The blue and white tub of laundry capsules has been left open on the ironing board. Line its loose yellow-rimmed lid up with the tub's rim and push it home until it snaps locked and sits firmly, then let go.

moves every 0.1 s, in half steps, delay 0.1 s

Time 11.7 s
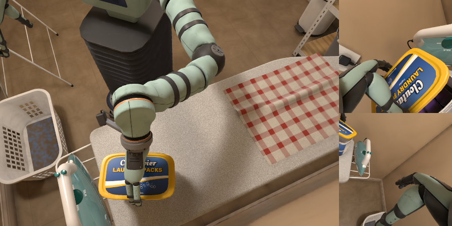C564 R403608355500600500463500407081t513490603i518589604m503590605e351564422 L477644279500600501500499600081t513522597i517400597m503399599e523628353

hold
hold
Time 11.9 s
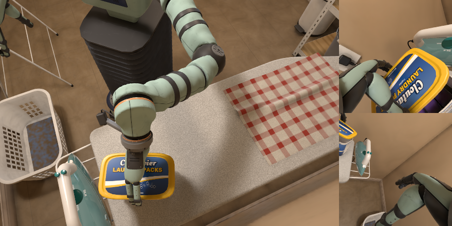C564 R403608355500600500463500407081t513490603i518589604m503590605e351564422 L477644279500600500500500600081t513522597i517400597m503399599e523629353

L498506508503500499500
L499516513505498499500
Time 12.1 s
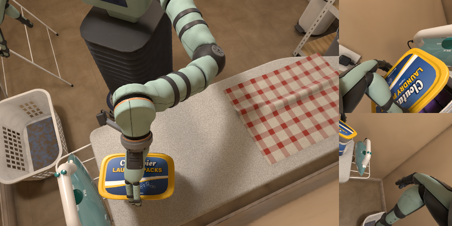C564 R403608355500600500463500407081t513490603i518589604m503590605e351564422 L477645279500600501500499600081t513522597i517400597m503399599e523629353

L500520516507498500500
L498518515
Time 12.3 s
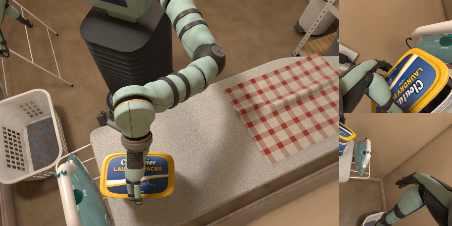C564 R403608355500600500463500407081t513490603i518589604m503590605e351564422 L477647280500600503499497600081t513522597i517400597m503399599e524629354

L498514511503500499500
L499508509t499498501i501505502
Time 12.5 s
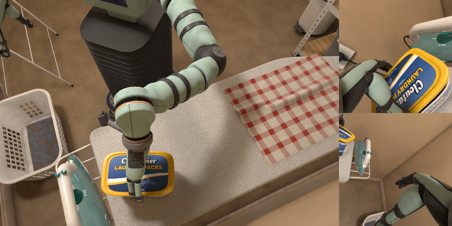C564 R403608355500600500463500407081t513490603i518589604m503590605e351564422 L477650282500600505499495600081t513522597i517400597m503399599e525631354

L499502509
L498498511
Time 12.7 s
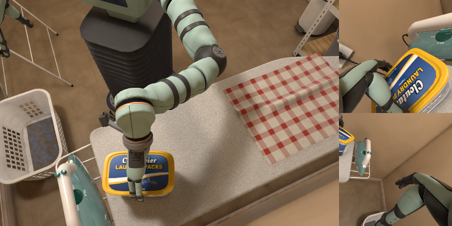C564 R403608355500600500463500407081t513490603i518589604m503590605e351564422 L477651282500600505499495600081t513522597i518400597m503399599e525631354

L498500511496500500500
L500502507493500500500
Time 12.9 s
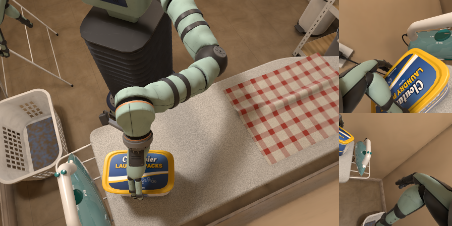C564 R403608355500600500463500407081t513490603i518589604m503590605e351564422 L477651283500600505499495600081t512522597i518400597m503399599e525631355

L500504504493502500500
L500504504493502500500
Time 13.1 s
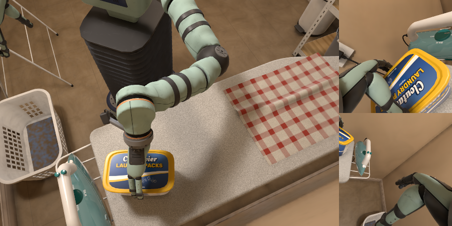C564 R403608355500600500463500407081t513490603i518589604m503590605e351564422 L477652283500600502499498600081t512522597i519400597m504399599e527632355

L500502504496500500500
hold
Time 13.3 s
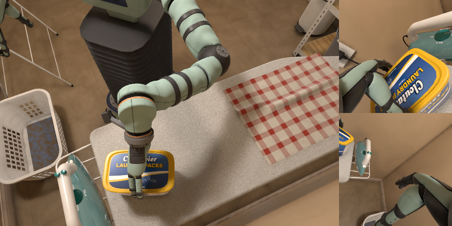C564 R403608355500600500463500407081t513490603i518589604m503590605e351564422 L477652283500600499500501600081t512522597i519400597m504399599e528633356

hold
L499506502t500491504i499509504m500504501
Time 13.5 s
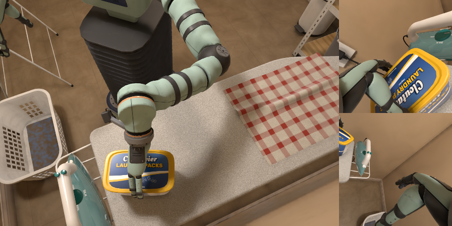C564 R403608355500600500463500407081t513490603i518589604m503590605e351564422 L477652283500600499500501600081t512522597i519400597m504399599e528633356

L499510502t501480507i499517506m500508502
L499514502t502469509i498523508m500512503
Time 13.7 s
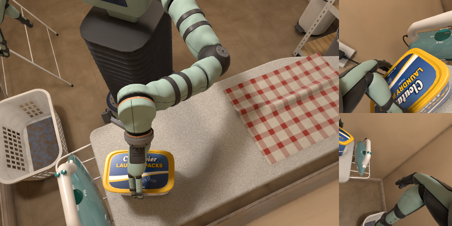C564 R403608355500600500463500407081t513490603i518589604m503590605e351564422 L477652283500600499500501600081t512522597i518400597m504400599e528633356

L499518502i499523507
L499520502t502468509i499524507
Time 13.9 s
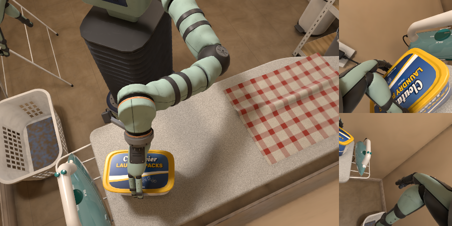C564 R403608356500600500463500407081t513490603i518589604m503590605e351564422 L477653283500600499500501600081t512521597i518400598m503400599e528633356

L499522502t502468508i499523507m500513503
L501522503
hold
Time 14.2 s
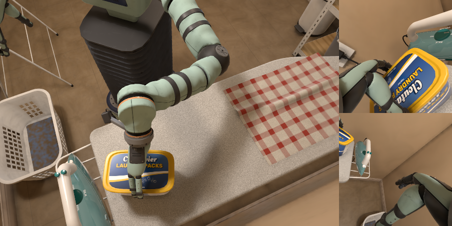C564 R403608356500600500463500407081t513490603i518589604m503590605e351564422 L477653283500600499500501600081t512520597i518400597m503400599e528634356

hold
L500510500
L500500500t501477507i500517506m500510502
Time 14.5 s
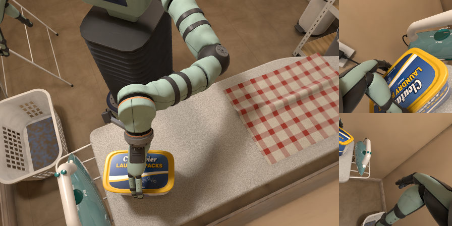C564 R403608356500600500463500407081t513490603i518589604m503590605e351564422 L477653283500600499500501600081t512520597i518400597m503400599e527633356

L502498501t500493503i500505502m500503501
L501494503t500501500i500499500m500499500
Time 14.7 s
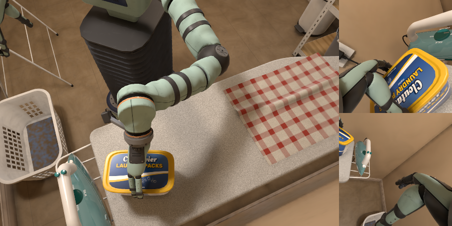C564 R403608355500600500463500407081t513490603i518589604m503590605e351564422 L477652283500600499500501600081t512520597i518400598m503400599e528633356

L501482503t499501499i500498499m500498499
L500464504t498502498i500498498m500498498
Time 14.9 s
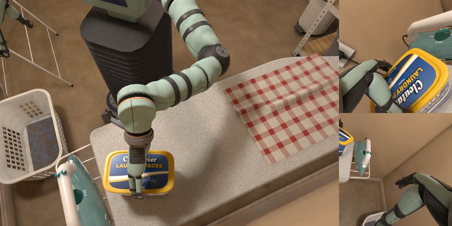C564 R403608355500600500463500407081t513490603i518589604m503590605e351564422 L477652283500600500500500600081t512521597i518399597m503399599e528633356

L498438511t498503498i500498498m500498498
L500418519t501508494i500493494m500493494
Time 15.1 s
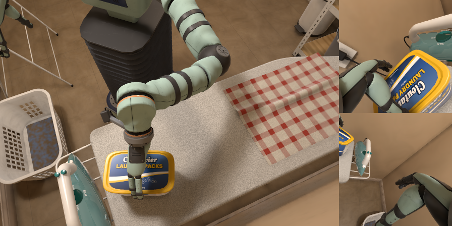C564 R403608355500600500463500407081t513490603i518589604m503590605e351564422 L477649283500600499500501600081t512521597i518398597m503398598e528631356

L504412537t502508495m500493495
L505420554t502506495
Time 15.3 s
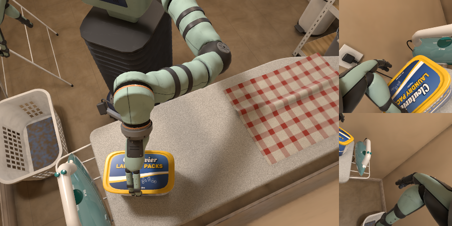C564 R403608355500600500463500407081t513490603i518589604m503590605e351564422 L477638286500600499500501600081t511526593i518394593m503394595e528624355

L505440547
L504462533500500500500m500499499e505486503
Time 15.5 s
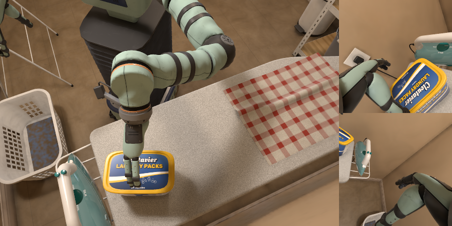C564 R403608355500600500463500407081t513490603i518589604m503590605e351564422 L478630291500600498500502600081t513529591i518391591m503391592e531620356

L501480517
L499492506
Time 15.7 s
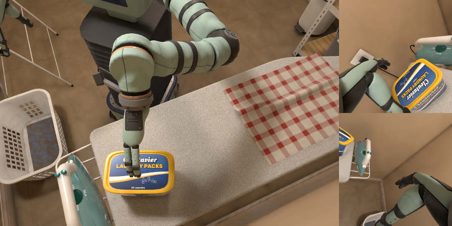C564 R403608355500600500463500407081t513490603i518589604m503590605e351564422 L478628294500600498500502600081t513530590i518391591m503391592e531620357

hold
hold
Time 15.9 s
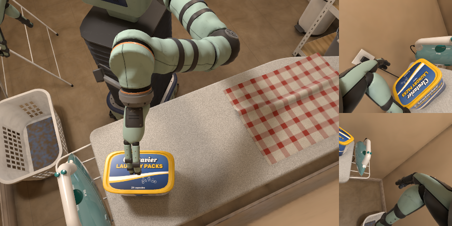C564 R403608355500600500463500407081t513490603i518589604m503590605e351564422 L478627294500600498500502600081t513530590i518391591m503390592e531620357

hold
hold
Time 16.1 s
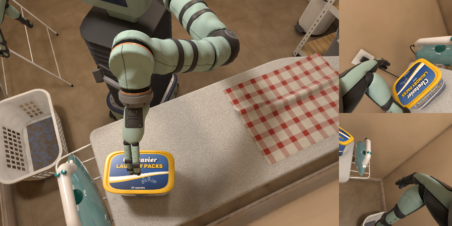C564 R403608355500600500463500407081t513490603i518589604m503590605e351564422 L478627294500600499500501600081t513530590i518391591m503390592e531619357

hold
hold
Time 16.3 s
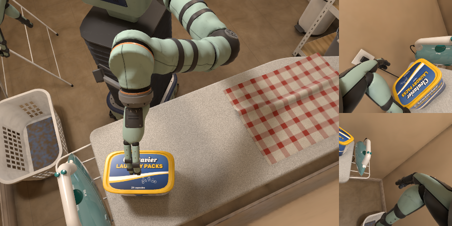C564 R403608355500600500463500407081t513490603i518589604m503590605e351564422 L478627294500600499500501600081t513530590i518391591m503390592e531619357

hold
hold
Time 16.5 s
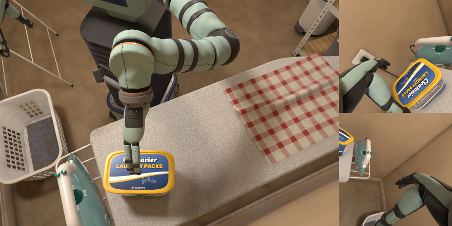C564 R403608355500600500463500407081t513490603i518589604m503590605e351564422 L478627294500600499500501600081t513530590i518391591m503390592e531619357

hold
hold
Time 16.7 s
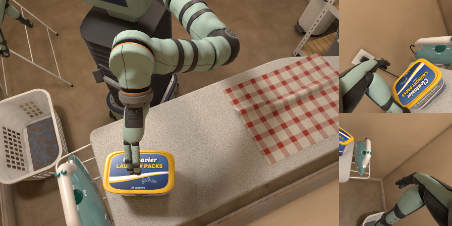C564 R403608355500600500463500407081t513490603i518589604m503590605e351564422 L478627294500600499500501600081t513530590i518391591m503390592e531619357

hold
hold
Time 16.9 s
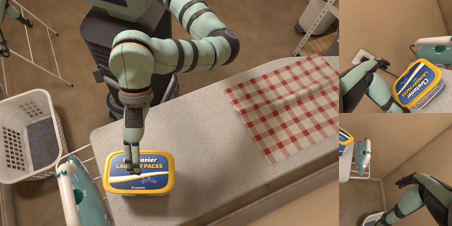C564 R403608355500600500463500407081t513490603i518589604m503590605e351564422 L478627294500600499500501600081t513530590i518391591m503390592e531619357

done
